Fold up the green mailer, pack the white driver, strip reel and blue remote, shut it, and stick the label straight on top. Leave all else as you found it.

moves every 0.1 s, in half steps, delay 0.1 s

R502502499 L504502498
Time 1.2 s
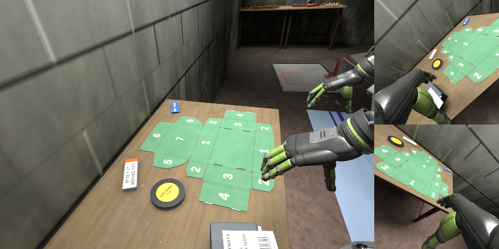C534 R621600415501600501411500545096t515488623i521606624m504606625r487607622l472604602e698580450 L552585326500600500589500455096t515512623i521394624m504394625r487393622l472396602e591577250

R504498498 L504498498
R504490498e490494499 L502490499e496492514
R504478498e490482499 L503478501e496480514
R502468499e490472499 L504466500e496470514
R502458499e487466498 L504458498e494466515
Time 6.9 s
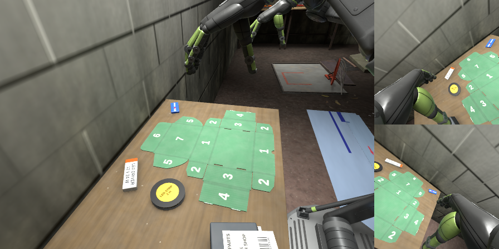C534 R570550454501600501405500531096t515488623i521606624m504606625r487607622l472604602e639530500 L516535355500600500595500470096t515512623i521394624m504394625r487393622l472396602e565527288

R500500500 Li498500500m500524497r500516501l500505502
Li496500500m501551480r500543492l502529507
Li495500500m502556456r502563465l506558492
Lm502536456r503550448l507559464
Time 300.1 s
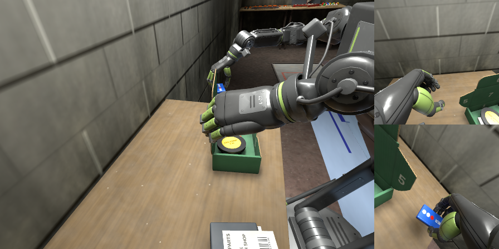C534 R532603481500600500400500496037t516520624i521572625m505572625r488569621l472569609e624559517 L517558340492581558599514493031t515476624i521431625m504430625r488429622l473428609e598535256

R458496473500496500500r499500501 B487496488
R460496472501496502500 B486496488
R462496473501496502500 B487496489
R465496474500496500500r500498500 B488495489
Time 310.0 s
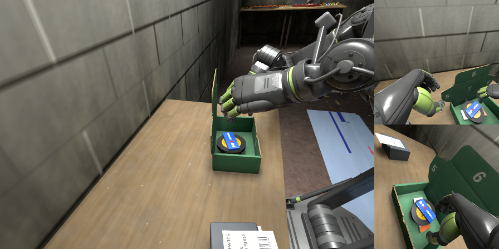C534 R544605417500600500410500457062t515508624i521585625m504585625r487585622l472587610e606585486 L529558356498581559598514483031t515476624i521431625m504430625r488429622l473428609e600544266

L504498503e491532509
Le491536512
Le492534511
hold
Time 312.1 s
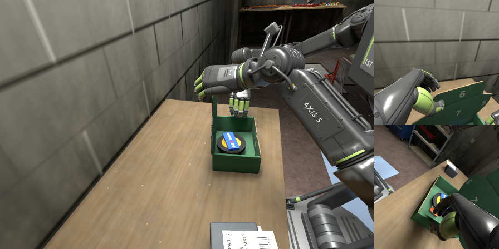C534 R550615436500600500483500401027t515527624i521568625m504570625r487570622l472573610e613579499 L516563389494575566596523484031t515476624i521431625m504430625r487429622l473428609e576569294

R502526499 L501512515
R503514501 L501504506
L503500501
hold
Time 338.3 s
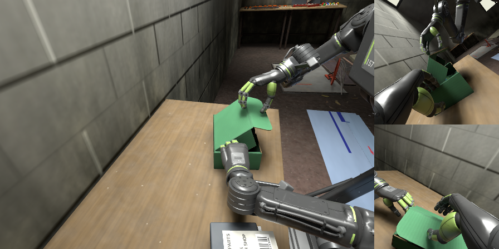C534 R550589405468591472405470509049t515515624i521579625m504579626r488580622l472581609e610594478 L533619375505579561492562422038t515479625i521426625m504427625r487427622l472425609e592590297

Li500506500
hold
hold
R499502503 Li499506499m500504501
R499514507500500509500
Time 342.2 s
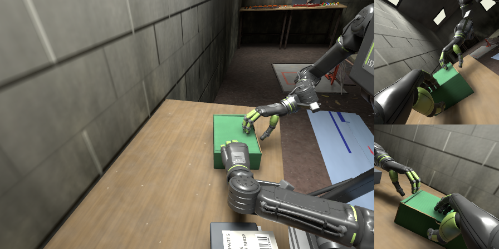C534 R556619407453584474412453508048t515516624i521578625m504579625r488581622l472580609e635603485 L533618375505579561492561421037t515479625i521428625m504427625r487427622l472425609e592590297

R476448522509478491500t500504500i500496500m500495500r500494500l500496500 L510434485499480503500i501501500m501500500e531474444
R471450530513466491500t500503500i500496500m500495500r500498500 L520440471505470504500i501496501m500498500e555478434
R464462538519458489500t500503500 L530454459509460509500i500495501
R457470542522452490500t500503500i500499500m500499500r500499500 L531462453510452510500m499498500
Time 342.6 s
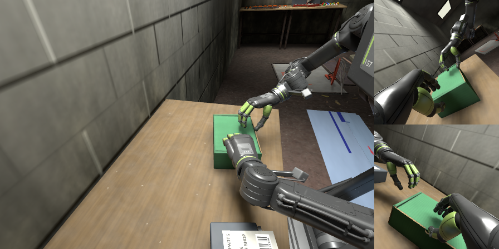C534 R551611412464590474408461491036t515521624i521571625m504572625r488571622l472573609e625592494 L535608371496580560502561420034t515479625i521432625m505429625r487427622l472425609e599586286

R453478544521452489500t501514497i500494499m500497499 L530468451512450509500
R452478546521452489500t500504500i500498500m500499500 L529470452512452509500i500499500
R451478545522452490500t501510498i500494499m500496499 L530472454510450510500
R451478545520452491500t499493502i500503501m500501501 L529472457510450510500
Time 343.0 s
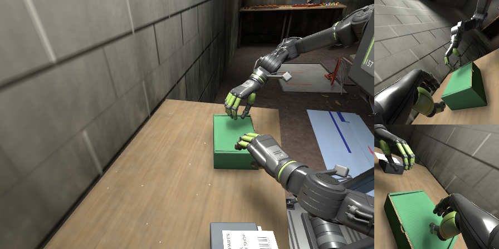C534 R541606421481596480416473452023t516530623i521567625m504569625r488570622l472573609e614570505 L540600360468573560526568431036t515479625i521428626m504428626r487427622l472425609e621580272

R453478544522452490500 L529472457509450509500
R454478541522452490500 L527474458509454509500
R458480536520454491500t500497500 L517484473506470506500
R464482531517460493500 L506494490
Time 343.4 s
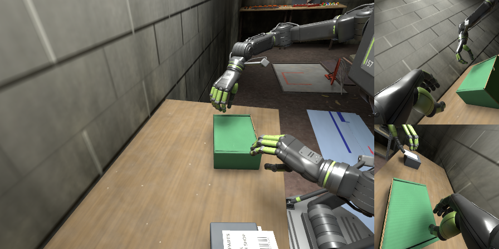C534 R531602432494599491437490423030t515524625i521569625m504570626r488570622l472573609e604556504 L545594350443566549543575450036t515479625i521428626m504427626r487427622l472425609e640574267

R476488522512472493500
R489492513507484496500
hold
hold
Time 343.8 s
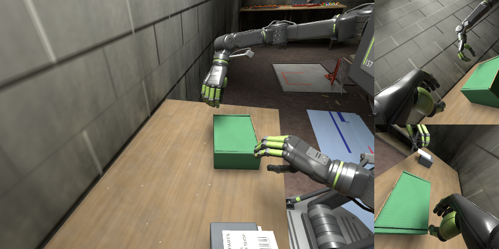C534 R525599437500600500456500410031t515524624i521569626m504570626r488570622l472573609e597553498 L545593349440565546545576452036t515479625i521428626m504427626r487427622l472425609e641573266

hold
hold
hold
hold
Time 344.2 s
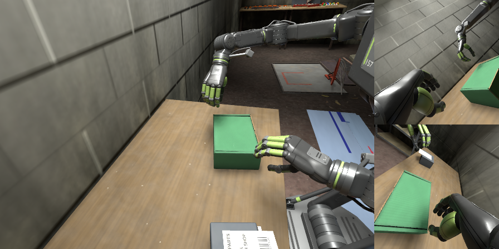C534 R525599437500600500456500410031t515524624i521569626m504570626r488570622l472573609e597553498 L545593349440565546545576452036t515479625i521428626m504427626r487427622l472425609e641573266

L503500501
R504498498 L504500503
hold
hold
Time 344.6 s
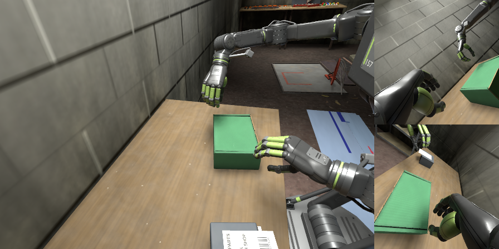C534 R525599437500600500456500410031t515524624i521569626m504570626r488570622l472573609e597553498 L545594349440565546545576452036t515479625i521428626m504427626r487427622l472425609e642573266

L501498502
hold
Lt500501500i500498500m500501499
Lt500508501i499490502m500509495r500505498l500501500
Lt500519501i497482501m501525477r501519486l503515496
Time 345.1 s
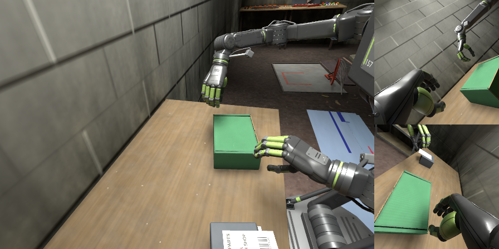C534 R525599437500600500456500410031t515524624i521569626m504570626r488570622l472573609e597553498 L545594349440565546545576452037t515479625i521427626m504428625r487427622l472425609e641573266

Lt500527500i495473499m502526462r502531467l506532480
Lt500522498i495476496m502518458r503527453l506533462
Lt500517497i498485497m501506474r502513460l505520457
Li499495498m501501488r501502477l502506472
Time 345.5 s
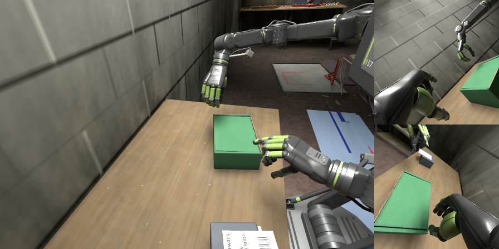C534 R525599437500600500456500410031t515524624i521569626m504570626r488570622l472573609e597553498 L545594349440565546545576452061t515504625i516400626m506455588r489458590l478456590e641573266

Lm500500495l500501489
hold
Lr500500498l500500498
Lr500500499 B498496503
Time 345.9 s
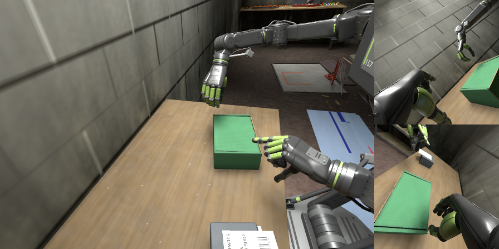C534 R525599437500600500456500410031t515524624i521569626m504570626r488570622l472573609e597553498 L545594349440565546545576452070t515512623i516398625m506456575r490460567l479462563e641573266

B493486513
R505498504 Ll500500499 B488471526
B483459537
L509492513l500499499 B480453542
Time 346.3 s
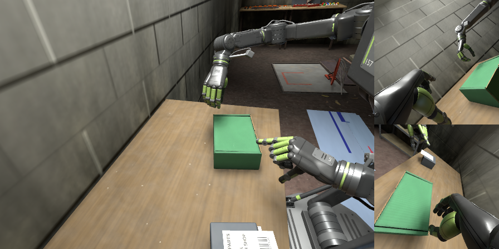C534 R526600435501600501459501409031t515524624i521569626m504570626r488570622l472573609e597553501 L548594349439565545546576454070t515512623i515398625m506456575r490460566l479462561e650572271

B480453542
B482459536
B487471526
B494486513
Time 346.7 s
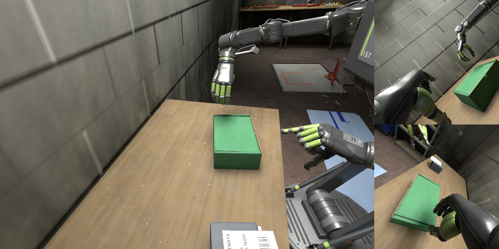C534 R534599441500600499471499404031t515524624i521569626m504570626r488570622l472573609e594553512 L568593358433565535552575460070t515512623i515398625m506456575r490460566l479461560e676573290

hold
hold
hold
hold
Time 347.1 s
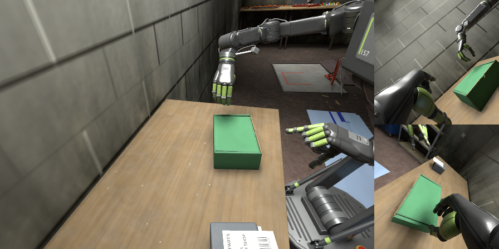C534 R534599439500600500474500404031t515524624i521569626m504570626r488570622l472573609e593553513 L570594357432565534553576462070t515512623i515398625m506456575r490460566l479461560e680573294

hold
hold
hold
hold
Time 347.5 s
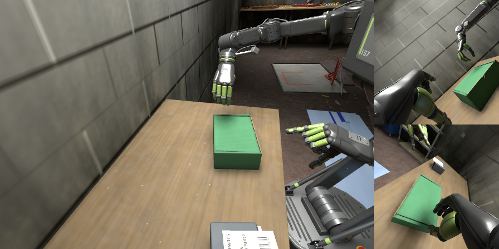C534 R535599440500600500474500404031t515524624i521569626m504570626r488570622l472573609e594553514 L570593358432565534553576461070t515512623i515398625m506456575r490460566l479461560e680573294

hold
L493502474501492502500t500498501i499502501
L483506448505484504500t500488501i500511500
L481510440506482506500i500511500
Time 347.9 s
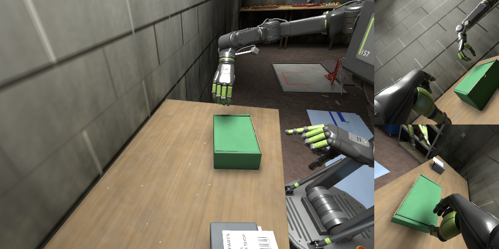C534 R534599440500600500474500404031t515524624i521569626m504570626r488570622l472573609e594553513 L569594355431565533554576463070t515512623i515399625m506456575r490460566l479461560e681574295

L480508438503482505500t500487501i500510500
L480508438503482505500t500489500i500511500
L480510438505482504500t500488500i500512500
L478510439505482504500t500489500i500510500e497534529
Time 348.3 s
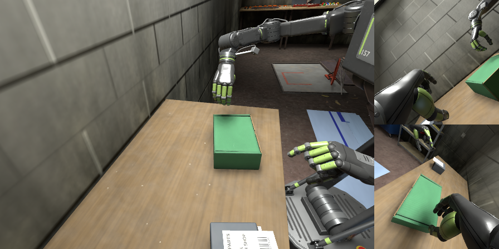C534 R535599440500600500474500404031t515524624i521569626m504570626r488570622l472573609e594553513 L564596341425561525555579473048t515497625i515412626m506456575r490460566l479461560e686586305

L478508439505482504500t500489500i500504500e491530525
L480508438505480504500t500497500i500505500l500500499e489530529
L480508438503480505500t501483497i502520496m500500497r500500498l500500498e486530528
L479508441503482505500t500501500i500502500m500500499r499500500l500500499e480530527
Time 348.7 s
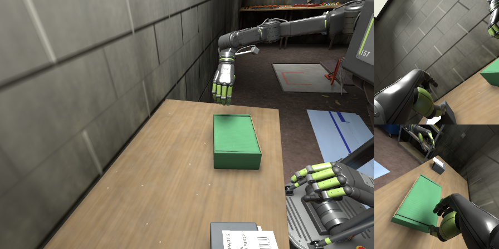C534 R534599440500600500474500404031t515524624i521569626m504570626r488570622l472573609e594553513 L559598329421558518555581483031t515485625i515422626m506456575r490460566l479461560e685594312

L479508441503482505500t501484497i501514497m500500498r500500498l501500499e477526524
L481508444505482504500t499505501i498490502m500500502r500500501l500500501e478522521
L484506450505484504500i499493501e476520518
L489504467502490504500l500500501
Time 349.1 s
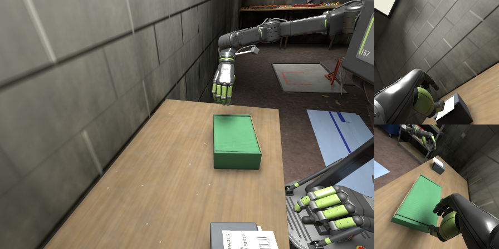C534 R534599440500600500474500404031t515524624i521569626m504570626r488570622l472573609e594553513 L553601313416554507554584494014t516474623i516434624m506456573r490460565l479461559e680600318

L496500484i500496500
L500496496500498500500
L502498499500498500500
hold
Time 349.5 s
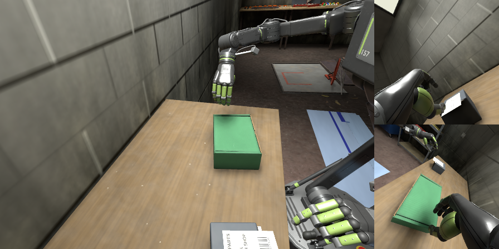C534 R534599440500600500474500404031t515524624i521569626m504570626r488570622l472573609e594553513 L551602308415553504553585498027t515482624i515424626m506456575r490460566l479461560e678602319

hold
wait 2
L502496504
hold
hold
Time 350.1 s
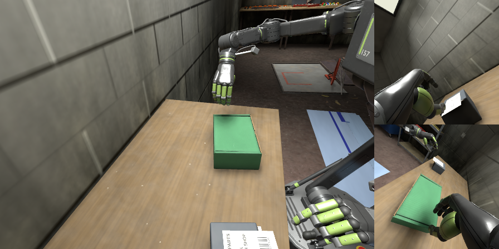C534 R534599440500600500474500404031t515524624i521569626m504570626r488570622l472573609e594553513 L551602308415553504553585498027t515482624i515424626m506456575r490460566l479461560e678602320

L503496501
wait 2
L492518493
L482540485
L478550489
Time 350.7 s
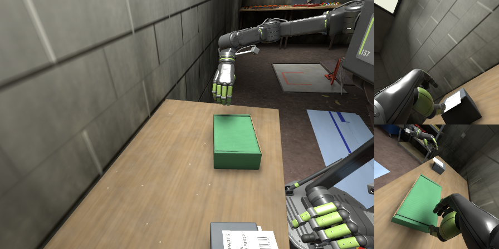C534 R535599440500600500474500404031t515524624i521569626m504570626r488570622l472573609e594553513 L550605307415553504553585498027t515482624i515424626m506456575r490460566l479461560e677603321

L477550499
L479540503
L481526503
L481514503
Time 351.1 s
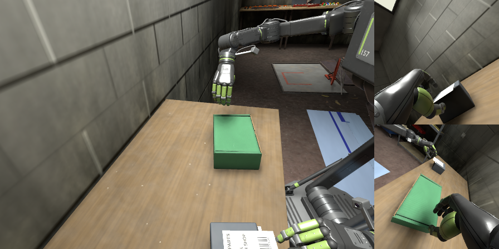C534 R534599440500600500474500404031t515524624i521569626m504570626r488570622l472573609e594553513 L545615306415553504553585498027t515482624i515424626m506456575r490460566l479461560e668609330

L480504502
L482500501e482498492
L487498500
L494498501
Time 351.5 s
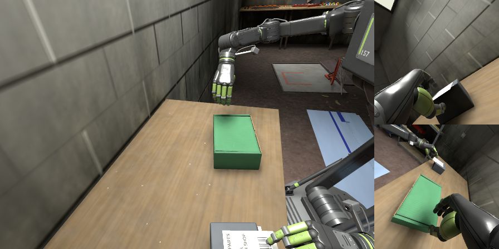C534 R534599440500600500474500404031t515524624i521569626m504570626r488570622l472573609e594553513 L540616306415553504553585498027t515482624i515424626m506456575r490460566l479461560e663610330

L498496501
hold
hold
Lt501494500i500505500
hold
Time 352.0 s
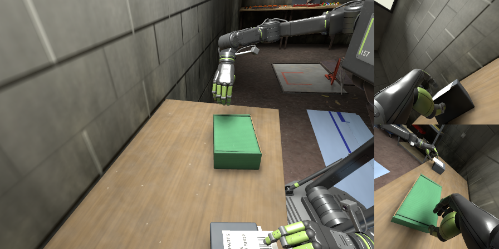C534 R534599440500600500474500404031t515524624i521569626m504570626r488570622l472573609e594553513 L540616306415553504553585498027t515482624i515424626m506456575r490460566l479461560e662610330

Lt501494500i500505500
Lt500495500i500505500
Lt500496500i500505500
Lt500496500i500506500
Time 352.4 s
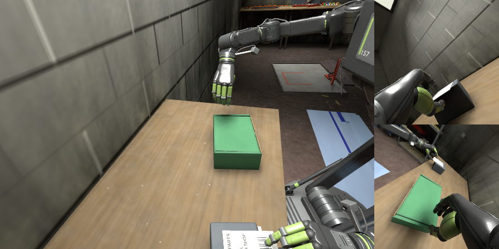C534 R534599440500600500474500404031t515524624i521569626m504570626r488570622l472573609e594553513 L540616306415553503553585498017t515475624i515430626m506456575r490460566l479461560e662610330

Lt500496500i500506500
Lt500496500i500506500
Lt499496500i500506500
Lt499496500i500506500
